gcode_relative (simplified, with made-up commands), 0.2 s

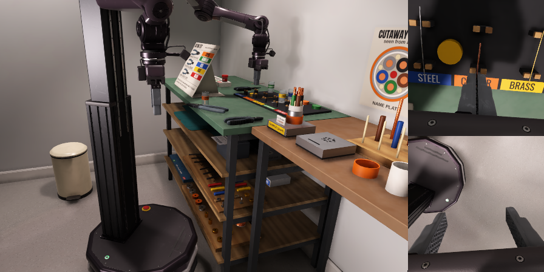R 229 -278 981, 0 0 -100, 49 -87 0, 75. L 441 478 940, 0 0 -100, 63 -78 0, 0. Base. Camera 570 -998 1187, -25 90 -35, 96 27 2

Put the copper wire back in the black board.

T1 G91 G1 X0.5 Y0.1 Z-0.1
T2 G91 G1 X8.7 Y4.9 Z-24.3 A0.0 B0.0 C0.0 S0.0
